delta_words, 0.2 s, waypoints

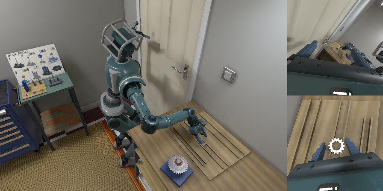R 379 1006 721, 50 77 -39, -62 0 -79, 63. L 5 654 1525, 79 7 -61, -53 -42 -74, 110. Base. Camera 1063, -1 66 75, 100 1 0

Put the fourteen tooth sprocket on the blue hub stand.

R right 1 down 4 tipaway 0 L right 0 B500500500
